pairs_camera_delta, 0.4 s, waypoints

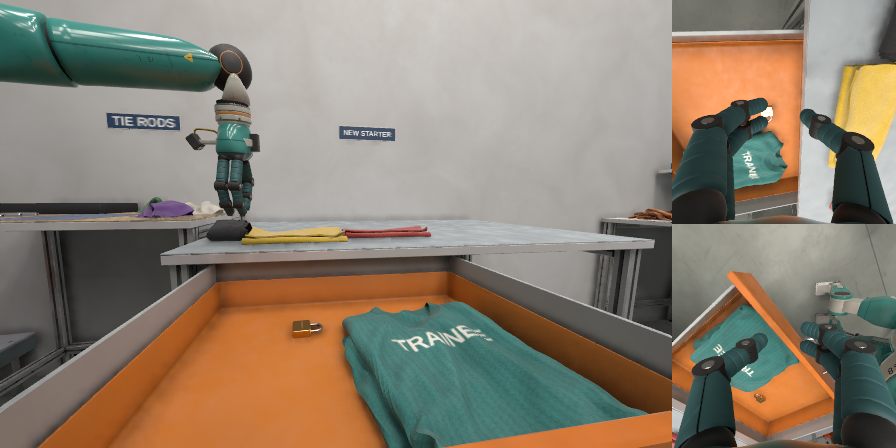R 297 0 103, -1 100 10, -43 8 -90, 36, tips 0 -27 145, 12 26 146, -12 26 147. L -188 -37 443, -2 97 24, -5 -24 97, 35, tips 0 27 146, 12 -26 146, -12 -26 147. Base. Head 26 6. Camera 270, 0 -99 -10

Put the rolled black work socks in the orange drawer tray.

R: position x=+1 y=+0 z=+0 grip=+1 thumb thumb_x=+0 thumb_y=-1 thumb_z=+0 index index_x=+0 index_y=+1 index_z=+0 middle middle_x=+0 middle_y=+1 middle_z=+0 | L: position x=+1 y=+0 z=+0 grip=+1 thumb thumb_x=+0 thumb_y=+0 thumb_z=+0 index index_x=+0 index_y=+0 index_z=+0 middle middle_x=+0 middle_y=+0 middle_z=+0 | base forward=-3 left=+14 turn_left=-1.6
